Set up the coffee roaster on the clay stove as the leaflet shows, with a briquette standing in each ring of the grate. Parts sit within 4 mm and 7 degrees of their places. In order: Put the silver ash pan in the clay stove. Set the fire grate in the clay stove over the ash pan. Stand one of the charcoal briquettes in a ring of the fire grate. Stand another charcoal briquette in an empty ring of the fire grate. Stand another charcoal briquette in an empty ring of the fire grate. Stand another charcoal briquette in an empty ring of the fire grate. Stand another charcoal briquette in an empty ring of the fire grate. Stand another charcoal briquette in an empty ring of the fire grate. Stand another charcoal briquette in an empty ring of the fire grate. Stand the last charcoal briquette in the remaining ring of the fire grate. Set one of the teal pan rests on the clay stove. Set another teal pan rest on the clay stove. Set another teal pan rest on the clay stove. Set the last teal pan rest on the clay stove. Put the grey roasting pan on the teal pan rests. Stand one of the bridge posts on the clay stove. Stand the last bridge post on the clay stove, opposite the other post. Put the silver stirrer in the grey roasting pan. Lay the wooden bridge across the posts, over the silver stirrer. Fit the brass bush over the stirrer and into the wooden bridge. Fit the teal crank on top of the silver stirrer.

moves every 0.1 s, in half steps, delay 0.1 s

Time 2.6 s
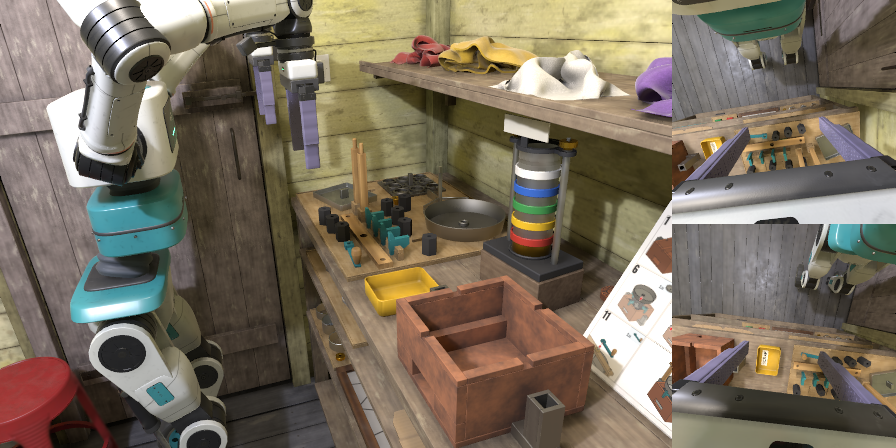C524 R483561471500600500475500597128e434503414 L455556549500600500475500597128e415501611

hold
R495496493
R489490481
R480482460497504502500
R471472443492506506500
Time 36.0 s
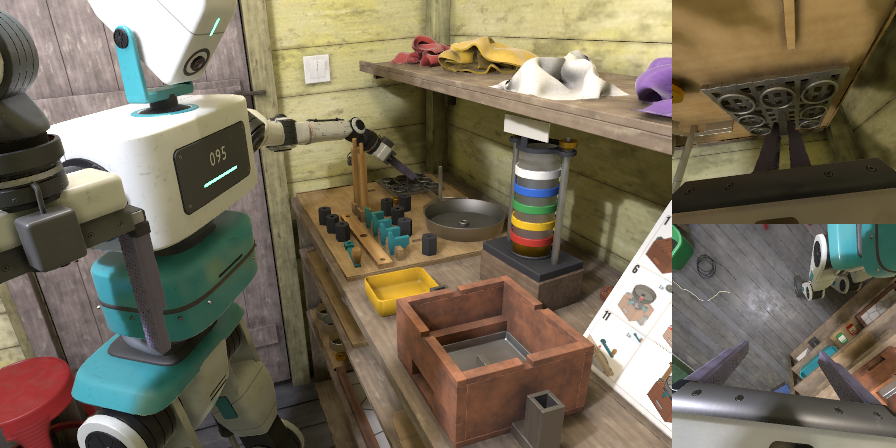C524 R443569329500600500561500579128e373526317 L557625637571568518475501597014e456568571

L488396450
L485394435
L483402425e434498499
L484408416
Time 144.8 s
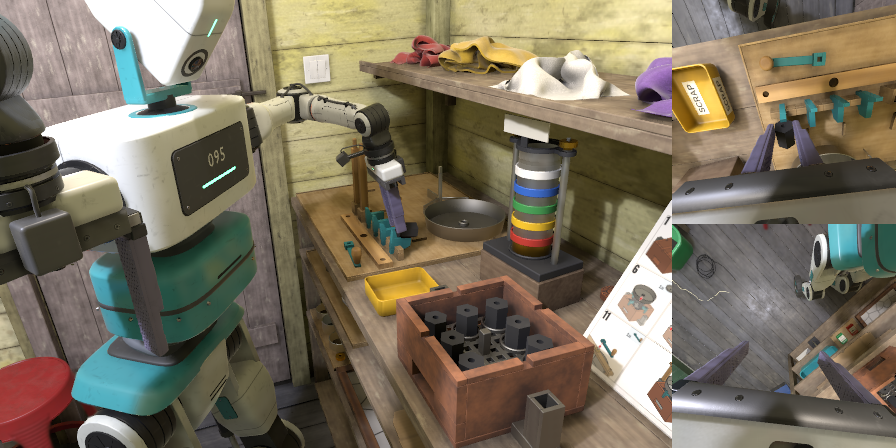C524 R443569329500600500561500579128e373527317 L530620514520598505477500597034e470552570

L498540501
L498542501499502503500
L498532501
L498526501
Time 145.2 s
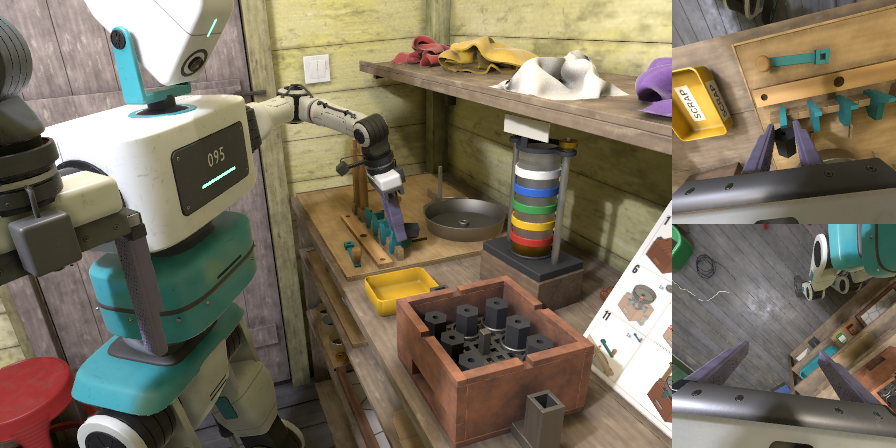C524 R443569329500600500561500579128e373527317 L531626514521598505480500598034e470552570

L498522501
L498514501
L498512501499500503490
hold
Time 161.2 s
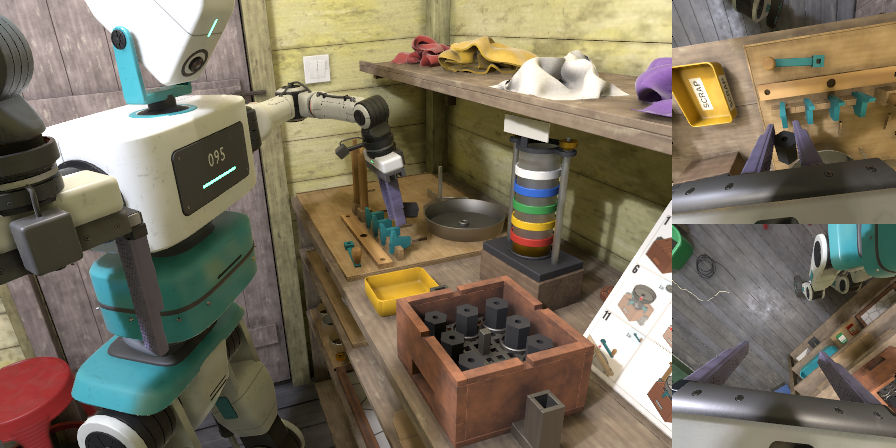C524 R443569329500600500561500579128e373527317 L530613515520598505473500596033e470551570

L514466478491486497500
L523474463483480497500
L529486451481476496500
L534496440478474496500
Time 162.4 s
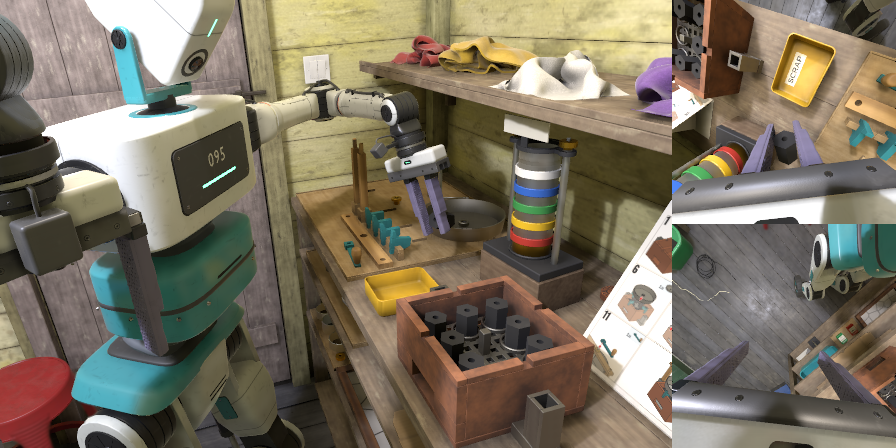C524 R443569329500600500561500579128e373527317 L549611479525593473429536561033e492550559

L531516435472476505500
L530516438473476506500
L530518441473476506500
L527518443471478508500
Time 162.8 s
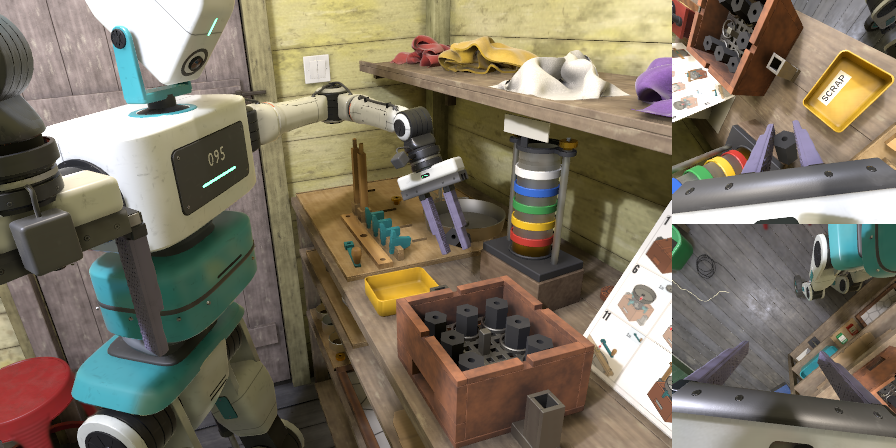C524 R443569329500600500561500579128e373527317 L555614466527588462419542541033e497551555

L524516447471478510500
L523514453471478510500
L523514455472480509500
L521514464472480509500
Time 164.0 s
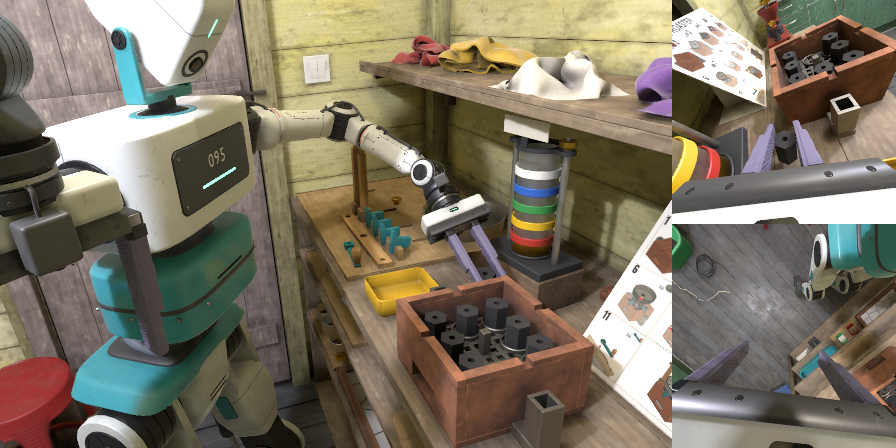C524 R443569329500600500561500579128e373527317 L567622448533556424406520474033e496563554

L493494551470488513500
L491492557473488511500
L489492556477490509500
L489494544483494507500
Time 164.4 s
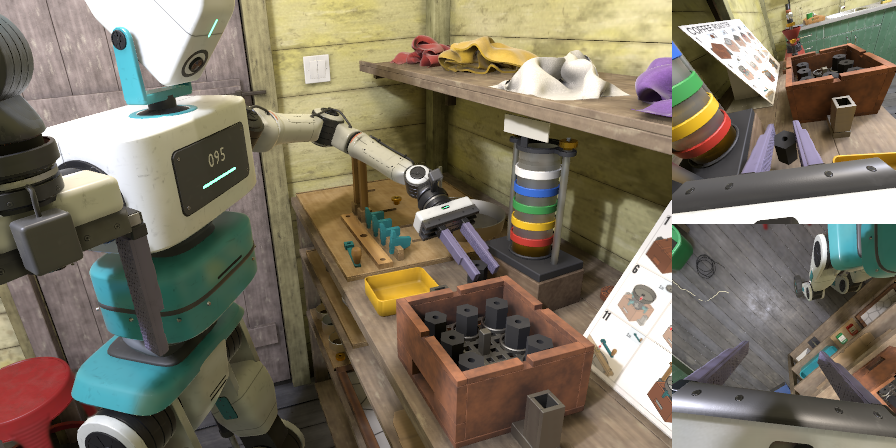C524 R443569329500600500561500579128e373527317 L566621458536544418407507463033e488566560

L493498529491498504500
L497500517496500501500e487504506
L498502508e489512502
L497504502498500501500e496506501
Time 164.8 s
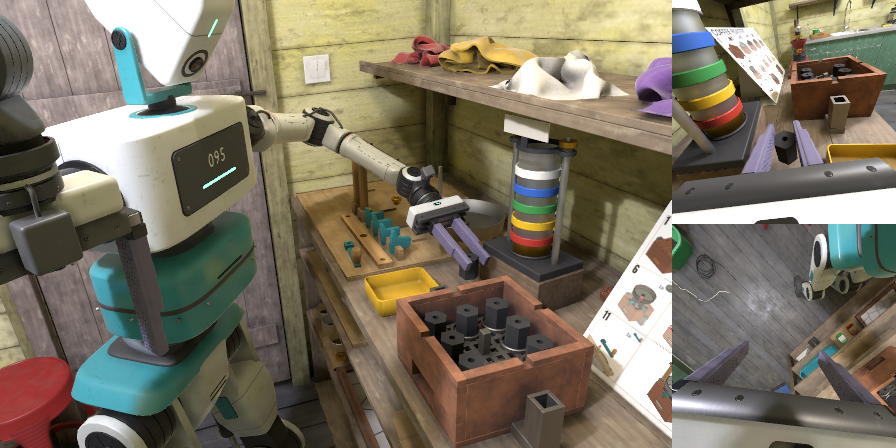C524 R443569329500600500561500579128e373527317 L564620465537538415408501460033e482567563

Le500500500
hold
hold
hold
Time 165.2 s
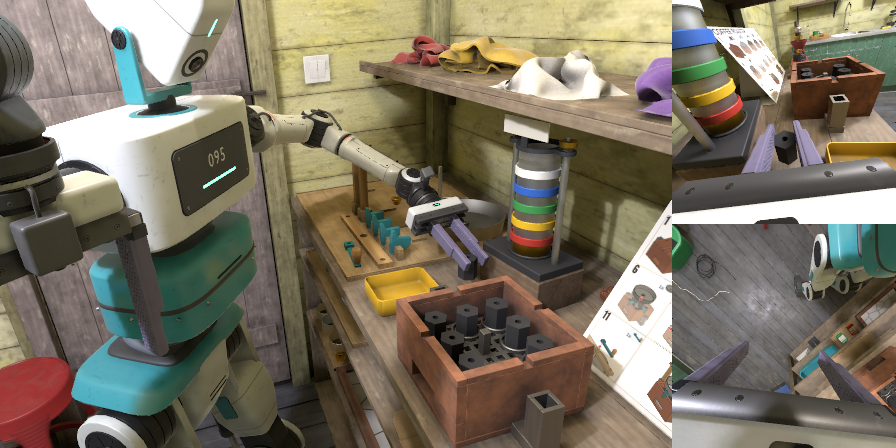C524 R443569329500600500561500579128e373527317 L564621465537537415408500460033e482567563

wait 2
L500510500502500499500
L500522500
L500532500504500499500e497524495
L500532500
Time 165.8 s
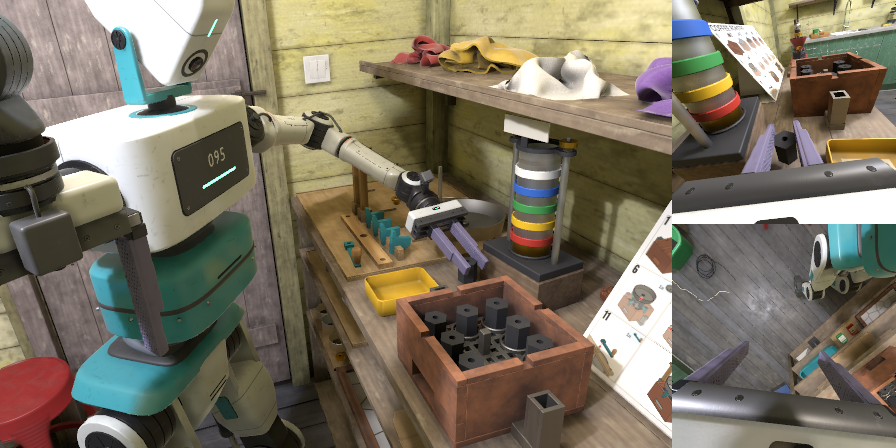C524 R443569329500600500561500579128e373527317 L564624465537538415408501460033e482568563

L500528500503498501500
L501520502502498499500
L500516500e496514498
L500512500e495518496
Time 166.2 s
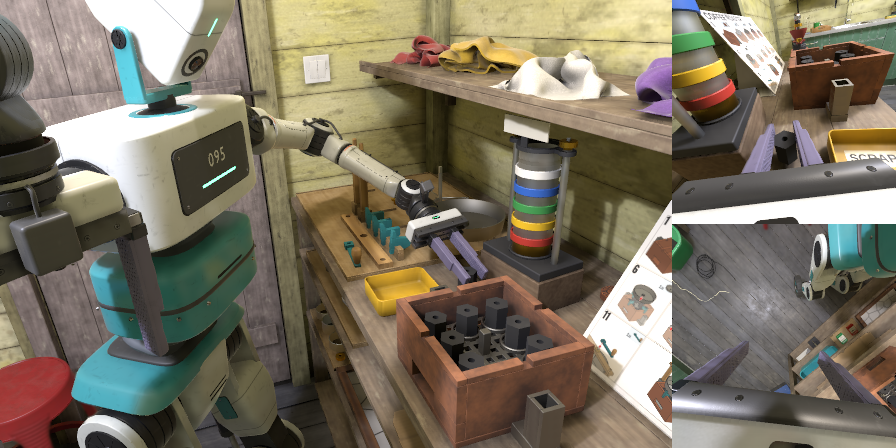C524 R443569329500600500561500579128e373527317 L564629465538540416409503460033e482572562

L500508500e496514498
L500506500e497506499
Le499506498
hold
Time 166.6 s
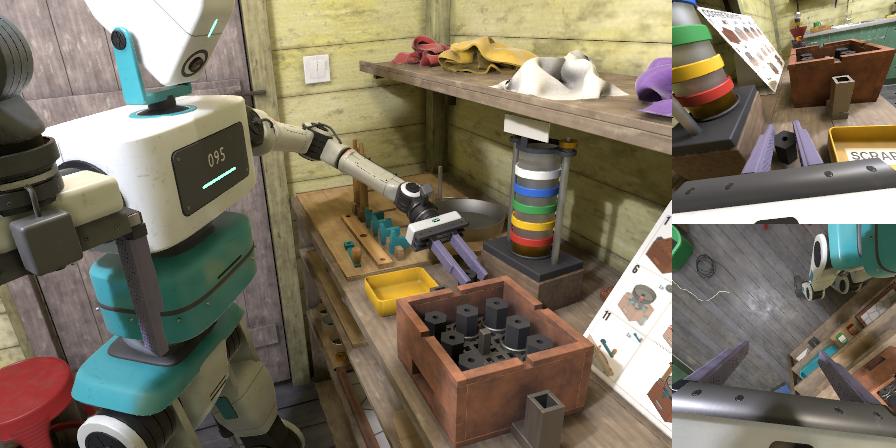C524 R443569329500600500561500579128e373527317 L564630465538539416409503460033e481575561

hold
L500502500500500500513
L500498500
L500484500e495498503
L502466499502500499520
L501450502
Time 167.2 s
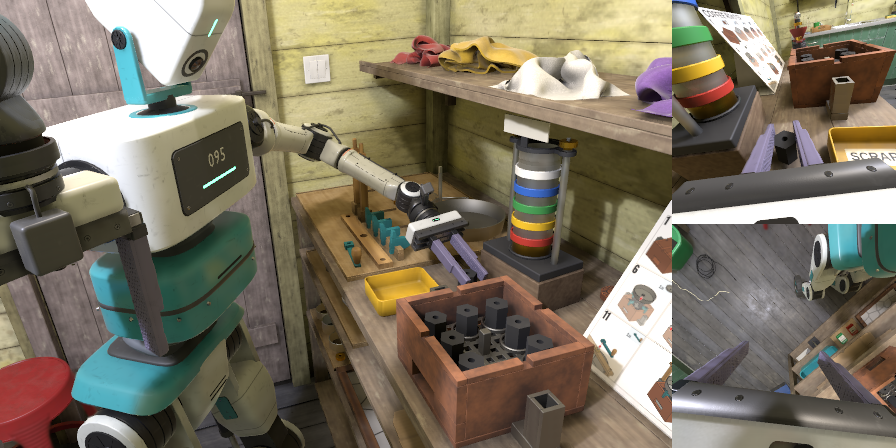C524 R443569329500600500561500579128e373527317 L564628465538540416409503460033e480574562

L499438503504500502500
L494446509513502508500
L490460517522504511500
L489478520529502514500
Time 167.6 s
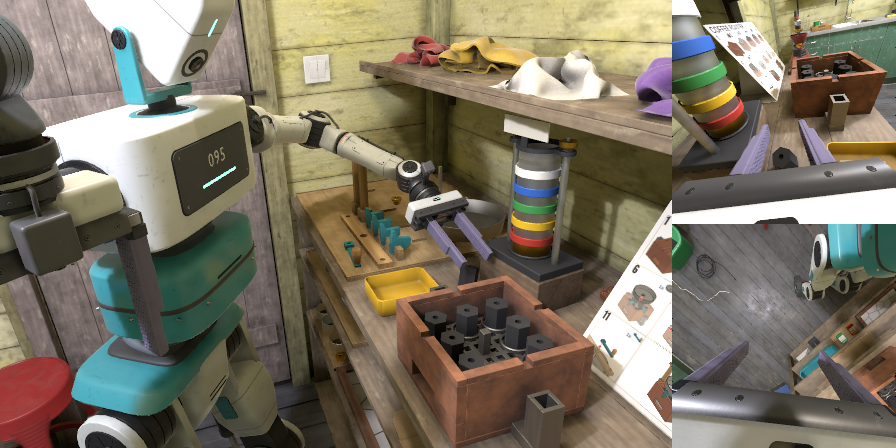C524 R443569329500600500561500579128e373527317 L563617467536547419408503461053e481563564

L491492516532500515500
L495506511533498516500
L497518507533498516500
L501526504529496514500
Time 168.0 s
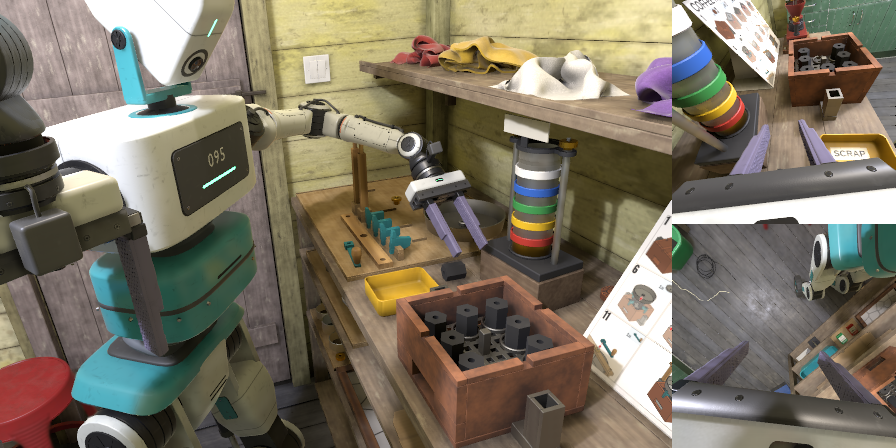C524 R443569329500600500561500579128e373527317 L562616470529568433408502461053e485562562

L504530502523496513500
L504530502516498509500
L501526502511500505500
L498518501
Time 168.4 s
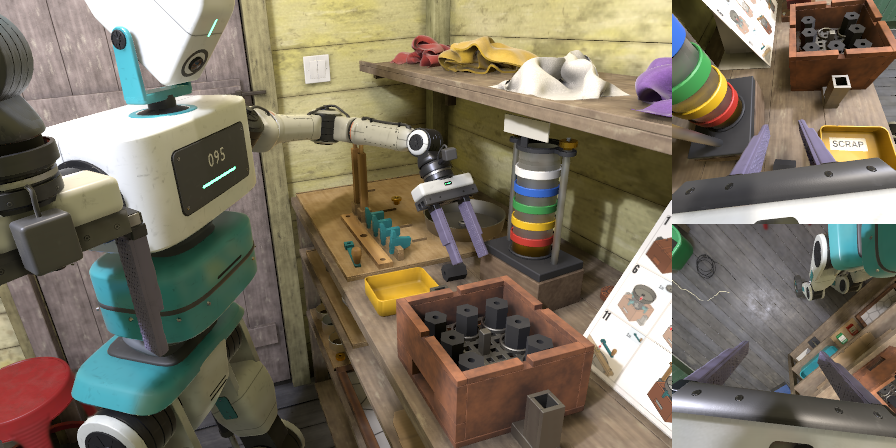C524 R443569329500600500561500579128e373527317 L562622470525580445409500460053e491566558

L500510500
hold
hold
hold
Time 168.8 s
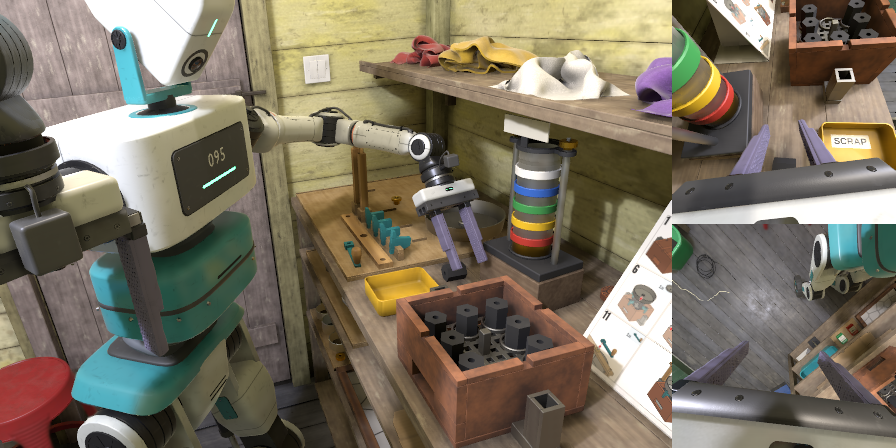C524 R443569329500600500561500579128e373527317 L562624470524581446408500460053e491566558

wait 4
L496500501501506502505
L488500501500512500500
L480498499500520500500
L472498502500526500500
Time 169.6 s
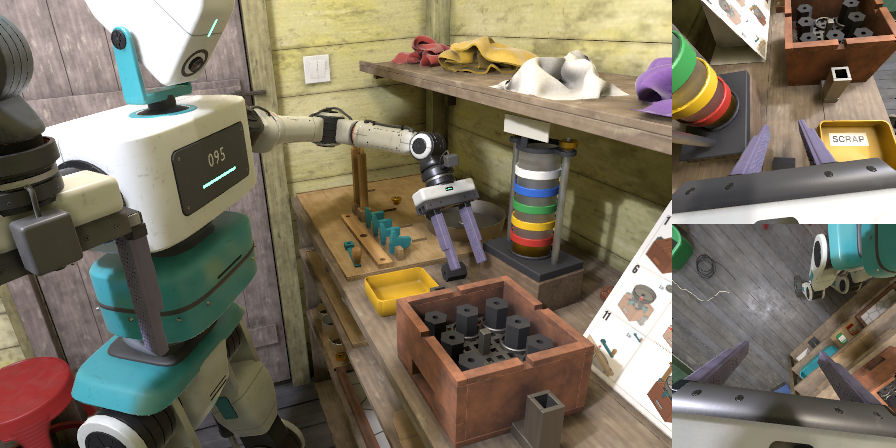C524 R443569329500600500561500579128e373527317 L561624470522581445407500464053e491566558

L468498503500532500500
L463500503502536499500
L463498503502538499500
L466498504500538500500
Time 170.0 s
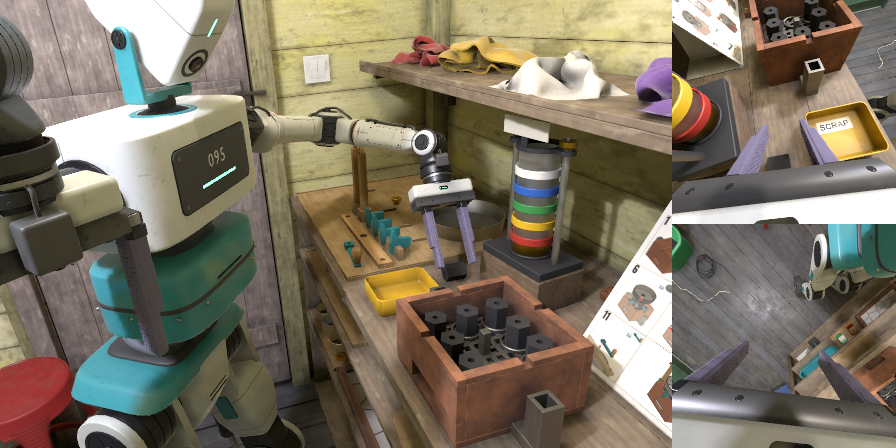C524 R443569329500600500561500579128e373527317 L554624471509581442401501486058e490566558

L467498505500538500500
L466498506500538500500
L466498506500538500500
L468500507500538500500
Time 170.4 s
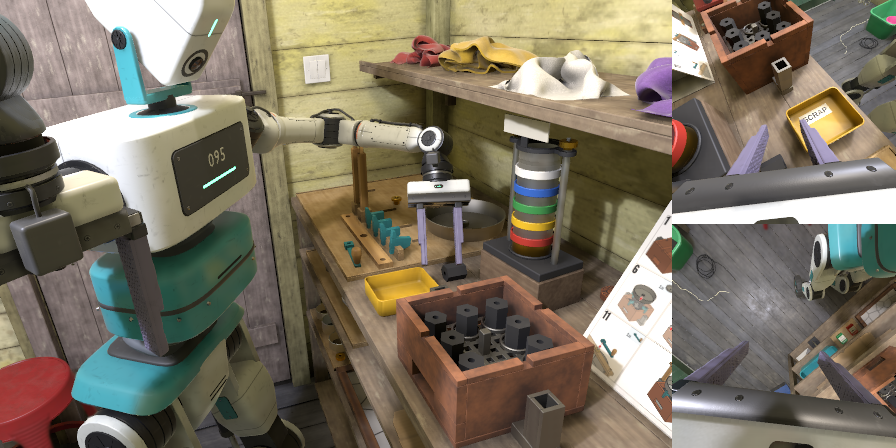C524 R443569329500600500561500579128e373527317 L546623472490581442402501518058e492568556

L468500507502538499500
L470500509502536499500
L470500509500536500500
L471500510500538500500
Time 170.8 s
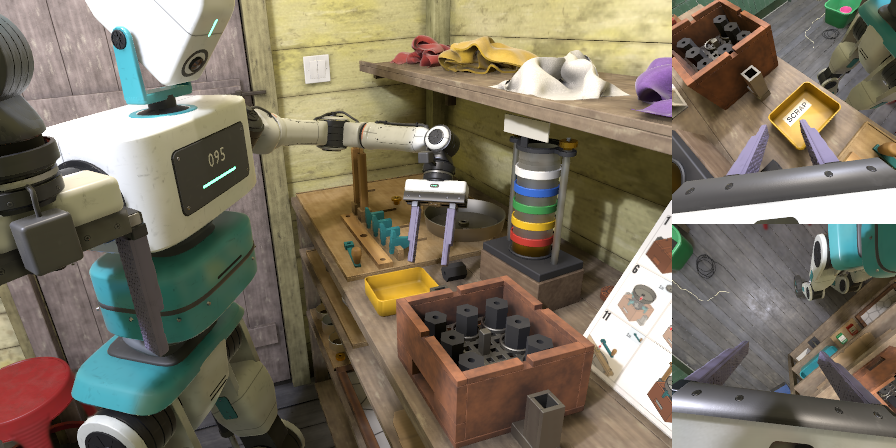C524 R443569329500600500561500579128e373527317 L539623474475581447411502545058e495569554

L471500510502538499500
L472502512502538499500
L472500512502538499500e518500483
L475500512502538499500e516500484
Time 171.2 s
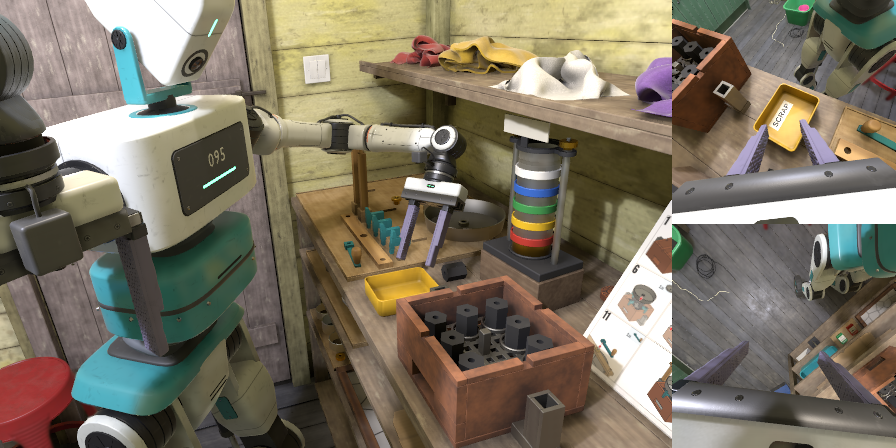C524 R443569329500600500561500579128e373527317 L533623476463582455425503566058e498571551

L476500514500538500500e516500484
L476502514500538500500
L477500513502536499500
L479500515502536499500
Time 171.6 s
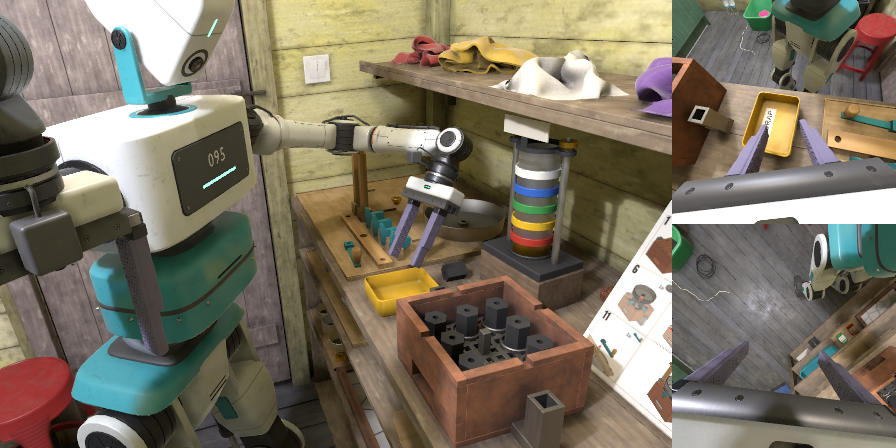C524 R443569329500600500561500579128e373527317 L528623479453582468447503585058e501570548

L480502516502538499500
L482502517502538499500
L485502517502538499500e516492484
L487500516502538499500e517476489
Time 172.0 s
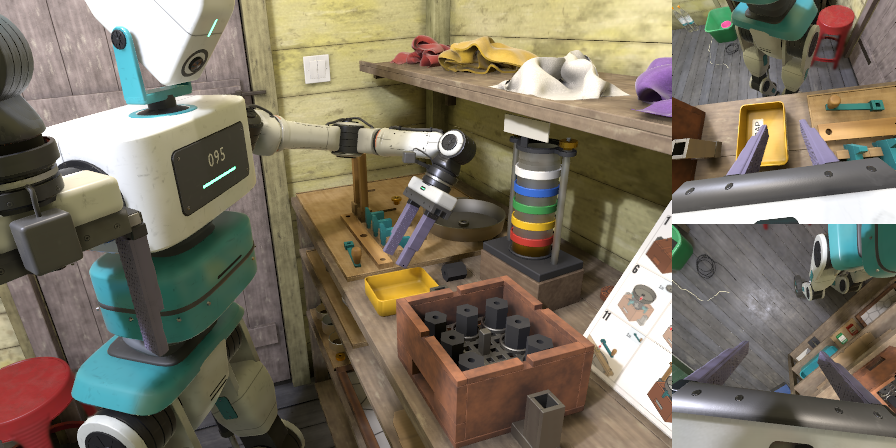C524 R443569329500600500561500579128e373527317 L523623483446583485476502597058e505571544

L490500517502538499500e518472488
L494502519502538499500e517472489
L498502518502536499500e515470490
L502500518502536499500e515470487
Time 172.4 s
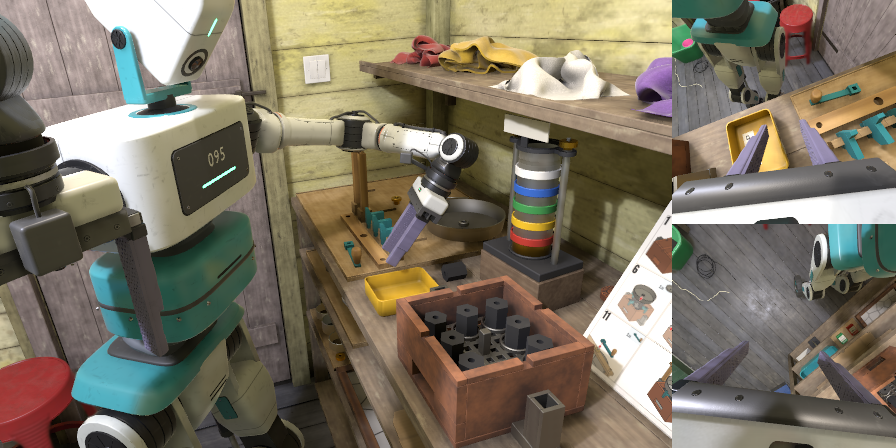C524 R443569329500600500561500579128e373527317 L521624487445584502505501600058e508564541

L506500515502538499500e520470479
L512502514502538499500e520470476
L516502513502538499500e519466478
L519500514502538499500e519464475
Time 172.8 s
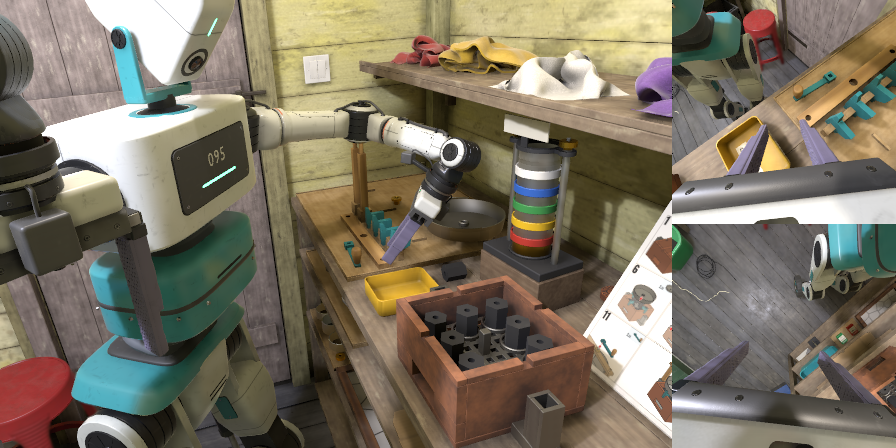C524 R443569329500600500561500579128e373527317 L523624490449584518533500594058e513557536

L522498511502536499500e518466473
L523498509502536496500e516468474
L522500507503538498500e512466472
L522500507503538498500e515458468
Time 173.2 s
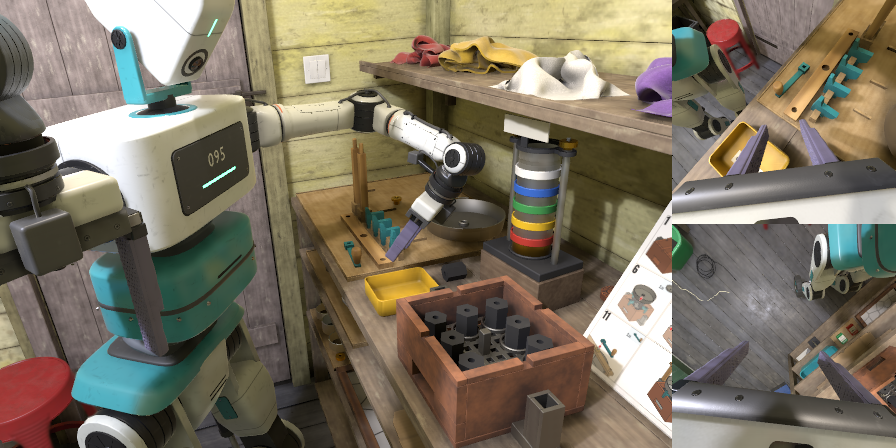C524 R443569329500600500561500579128e373527317 L527624492456584531555498583058e515552532

L522498504502536499500e511464473
L522498504502538499500e509478477
L522500504503538498500
L524500503503538498500
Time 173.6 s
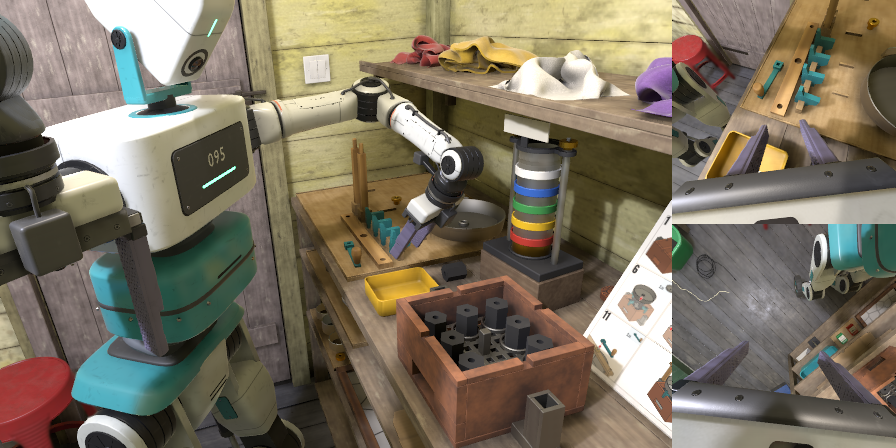C524 R443569329500600500561500579128e373527317 L532624494469584545579496561058e518545525

L523498501503538498500
L520498501503536498500
L520498501504536499500
L522498500503538501500
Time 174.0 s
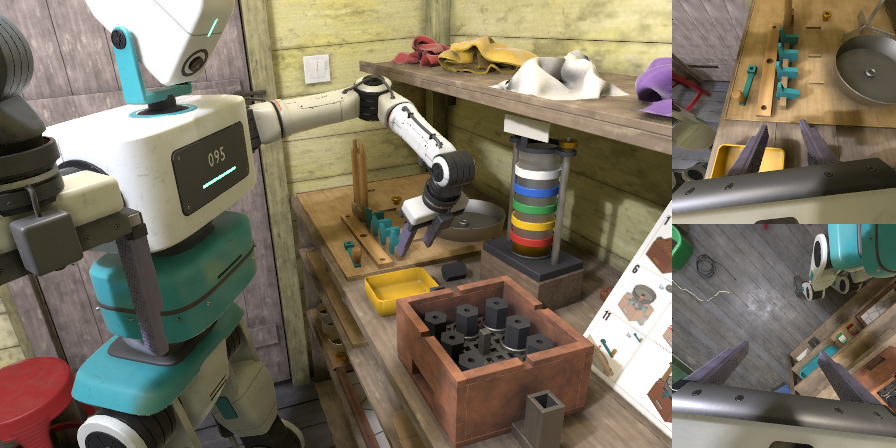C524 R443569329500600500561500579128e373527317 L537623494484583554593494537058e519544522

L522500500503538501500
L520500501503536498500
L519498499503536498500
L519498496502538499500e499488498
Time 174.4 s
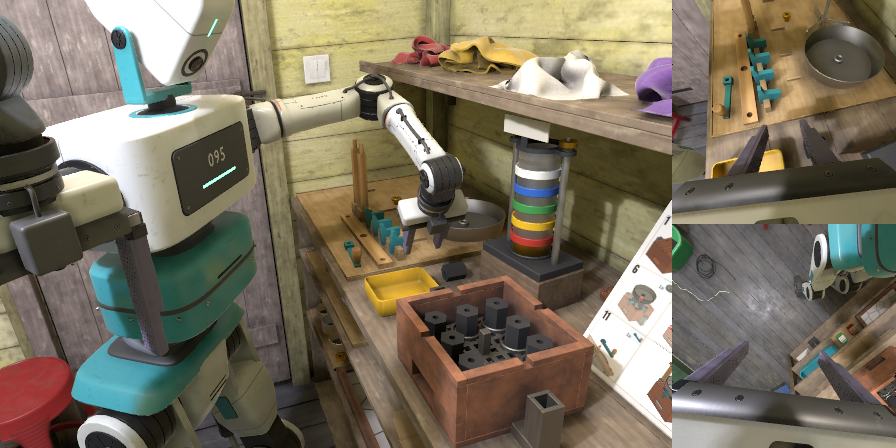C524 R443569329500600500561500579128e373527317 L541623494498581558599493512058e519543522

L519500496503538501500e498488501
L518500498504538499500e498492501
L518500498504536499500e498494504
L519500496504536499500e496490508
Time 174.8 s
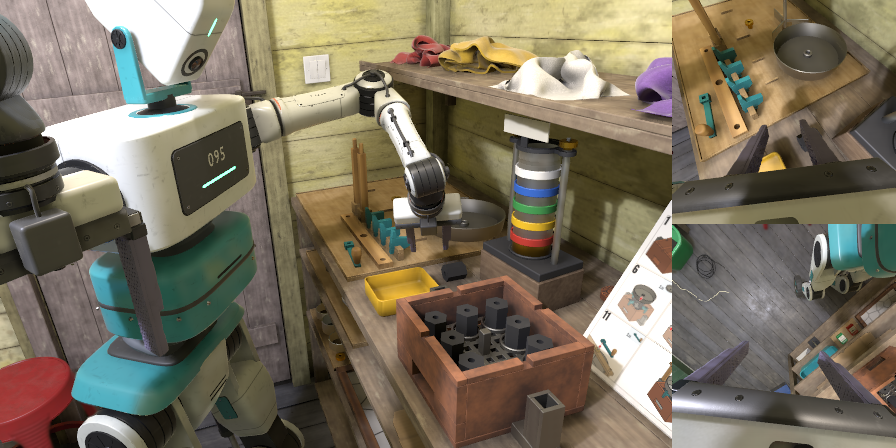C524 R443569329500600500561500579128e373527317 L546623493518579558598493480058e519541522

L518500495502538499500e493490512
L515500494502538499500e493492514
L515500494504536499500e494500519
L515500494504536499500e493510522
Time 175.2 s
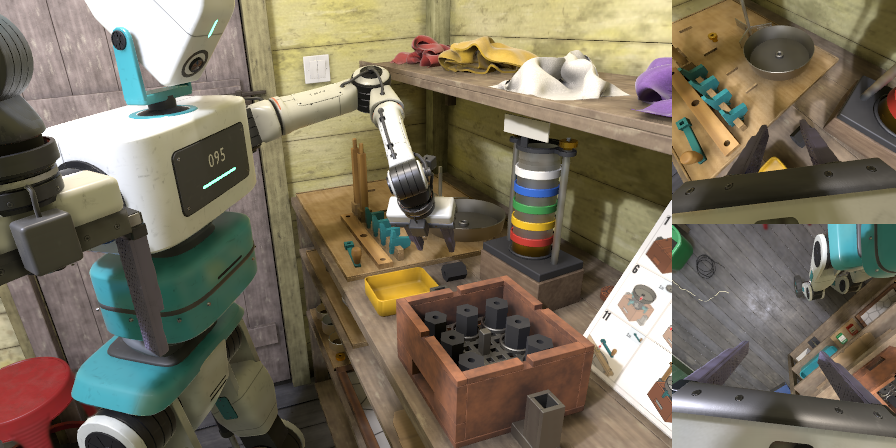C524 R443569329500600500561500579128e373527317 L549623492532578553590493456058e518539524

L515500494503538501500e490504524
L515502494503538501500
L514502493504536499500
L514502493504536499500
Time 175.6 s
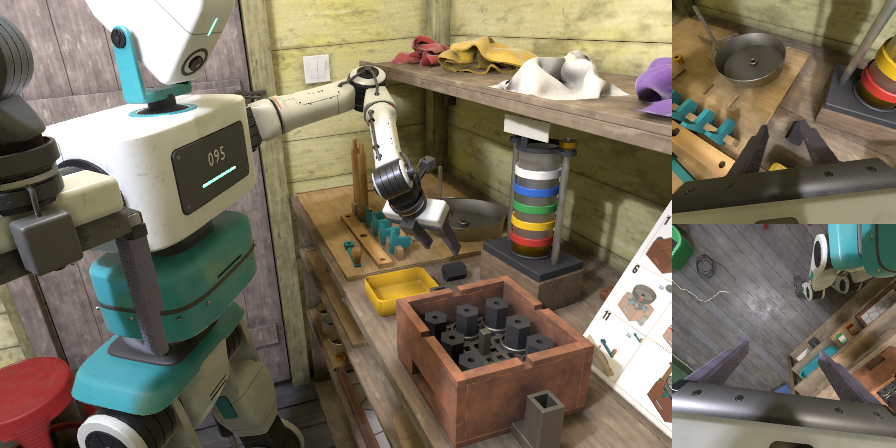C524 R443569329500600500561500579128e373527317 L553623491548577543571495430058e515540530

L513502491504538499500
L512502492503538501500e479514541
L512504492503538501500e476520543
L510506493504536499500e477518540
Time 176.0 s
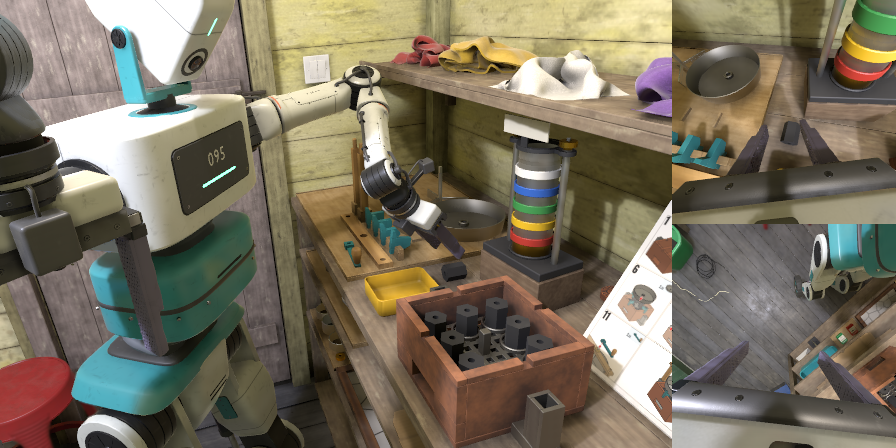C524 R443569329500600500561500579128e373527317 L555623489557576532552497415058e513541536

L510506493504532499500e477520537
L508506494502526499500e478516532
L504508495500520500500e483510521
L502506496500514500500
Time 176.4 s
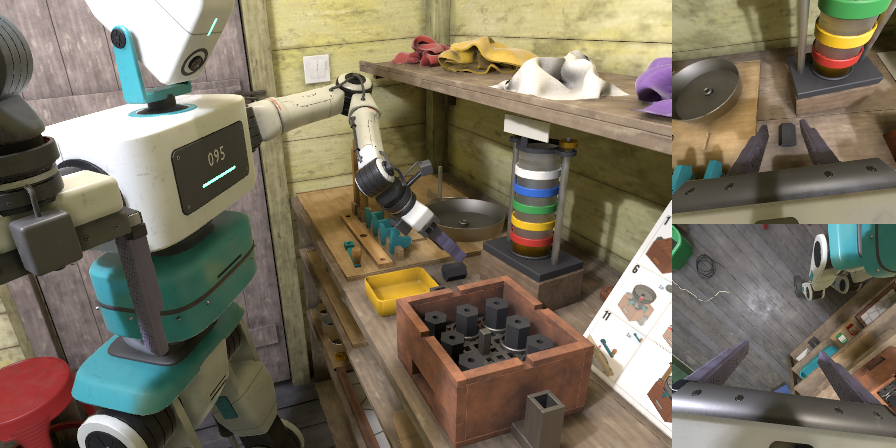C524 R443569329500600500561500579128e373527317 L558625488564575518528499404058e507545545

hold
hold
hold
L500502500500500500500
L502504499500502500500
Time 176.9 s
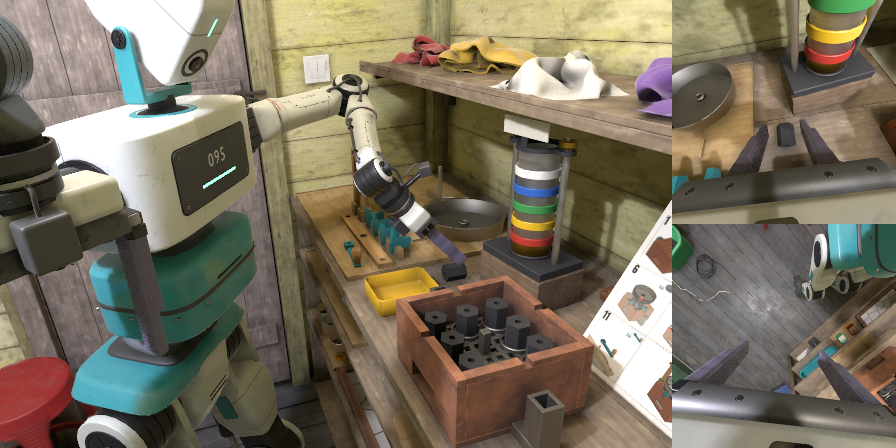C524 R443569329500600500561500579128e373527317 L558626487565575515524499403058e506545545

L500504500
hold
L500502500
hold
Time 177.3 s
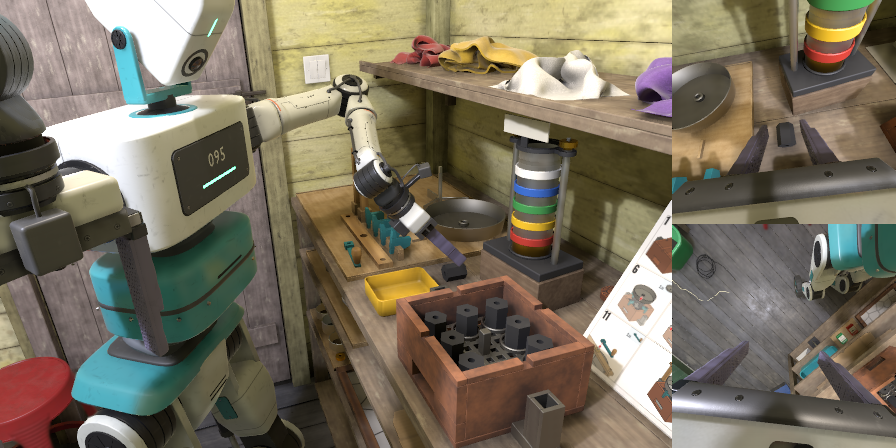C524 R443569329500600500561500579128e373527317 L558626487565575515523499403058e506545546

hold
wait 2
L500512500502500499500
L500524500e508518490
L500532500e505526494
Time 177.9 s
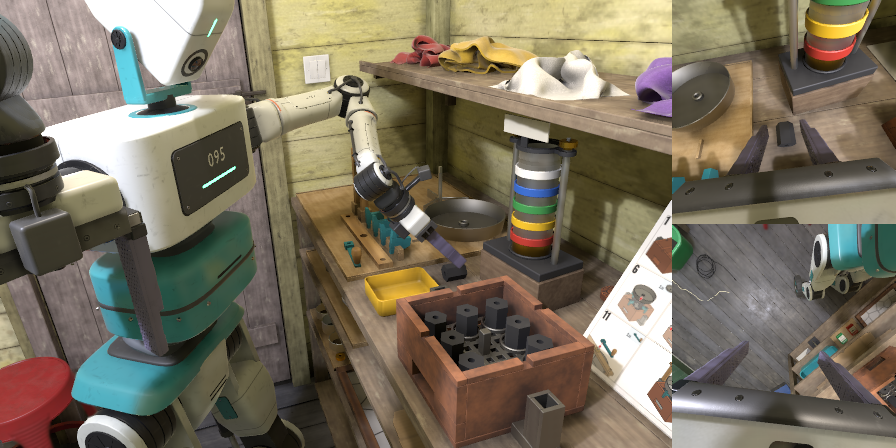C524 R443569329500600500561500579128e373527317 L558629487565574515523500403058e507547545

L500534500e505530497
L498532501500500500500e505520494
L500526500
L500520500
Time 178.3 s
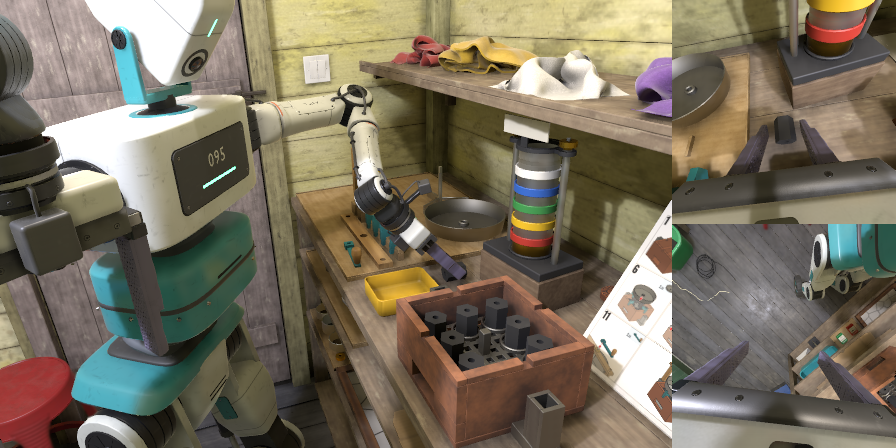C524 R443569329500600500561500579128e373527317 L558636487565574516523500403058e508551543

L500512500
L498508501
hold
L500502500
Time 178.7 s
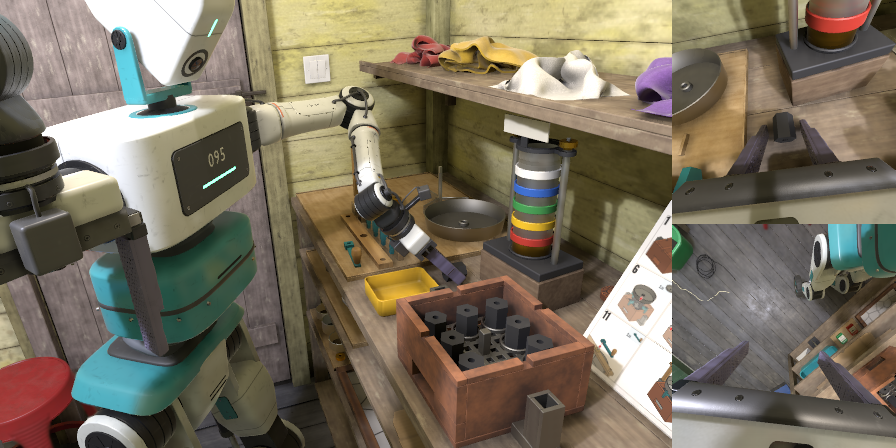C524 R443569329500600500561500579128e373527317 L558638487565574516523500403058e508552543

L500500500500500500469
L500500500
hold
hold
hold
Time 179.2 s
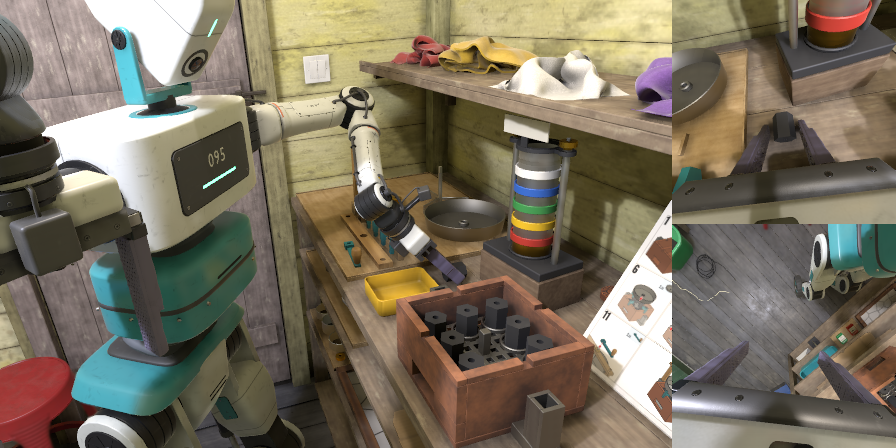C524 R443569329500600500561500579128e373527317 L558638487565574516523500403038e508552543

hold
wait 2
L500486500
L500472500
L499464496498496501500
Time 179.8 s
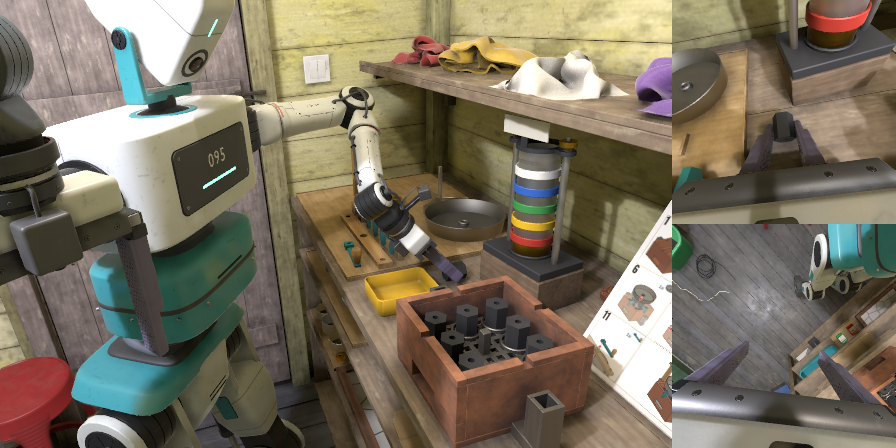C524 R443569329500600500561500579128e373527317 L558636487565574515523500403038e508551544

L500460490494494499500
L497458478489488498500
L495456467483482497500
L491454458479476497500
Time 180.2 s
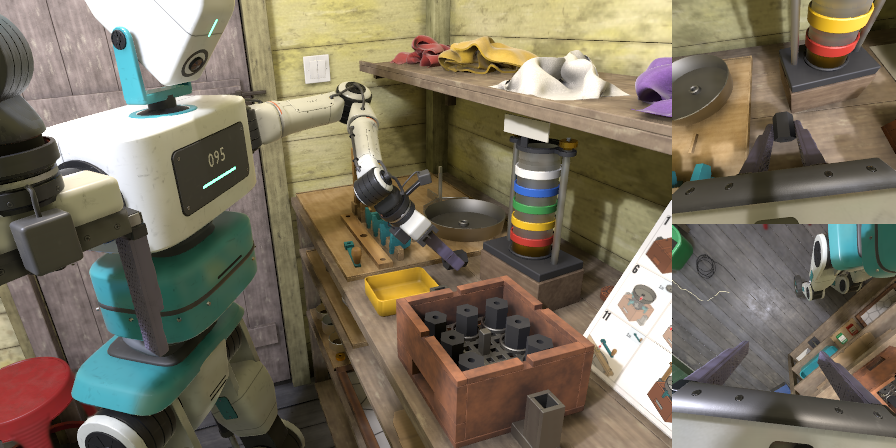C524 R443569329500600500561500579128e373527317 L558628485565575515528495404038e508549544

L492456452476474497500
L492458450474474498500
L493460447473474499500
L493462447474474501500
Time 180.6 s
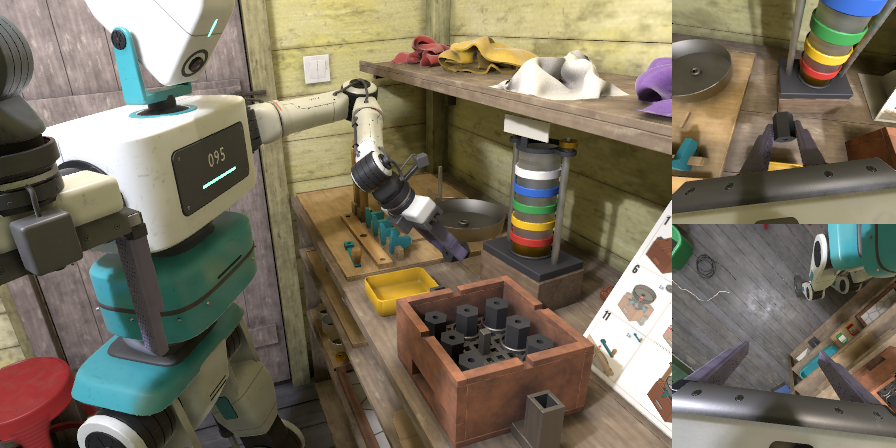C524 R443569329500600500561500579128e373527317 L555617474563576514547476415038e513547536

L494464446474476501500e518484463
L493464444473476504500
L493466444472476505500
L495468443472478505500
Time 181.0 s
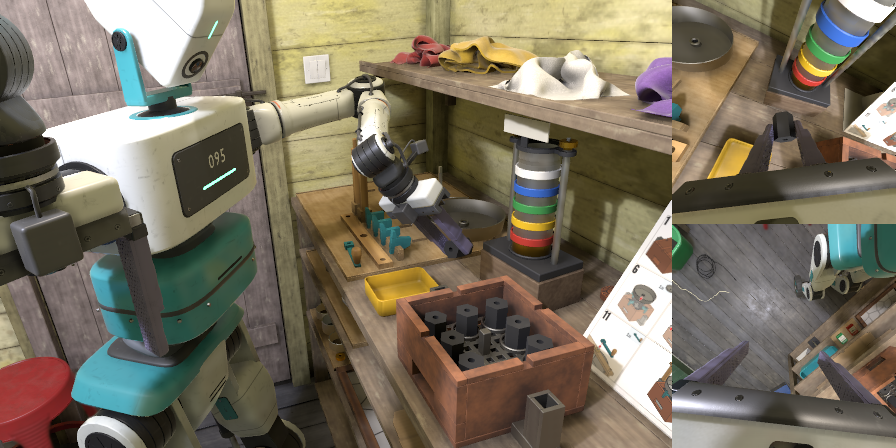C524 R443569329500600500561500579128e373528317 L554610463560579510561463429038e516544530

L495472440471478508500
L497472439471478508500
L497474439471478508500
L497476439472480509500
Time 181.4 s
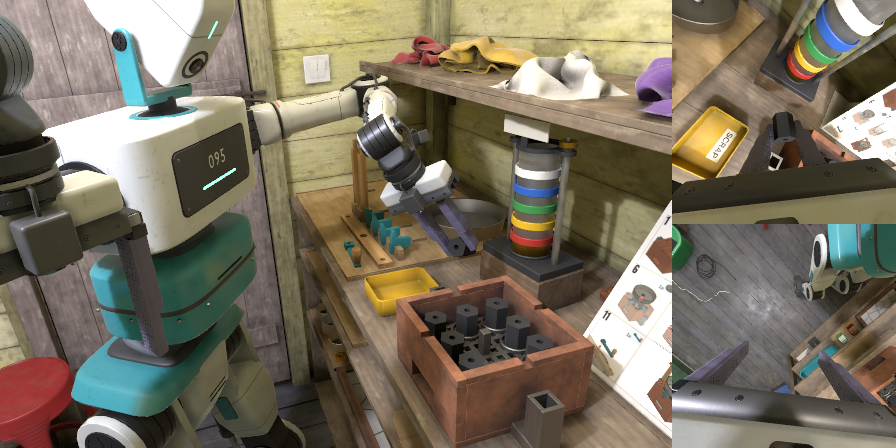C524 R443569329500600500561500579128e373528317 L553604450554584503574454450038e519543523

L498480436471482510500
L499484435469482511500
L500486437469482511500e506498474
L500486437469482511500e506500477
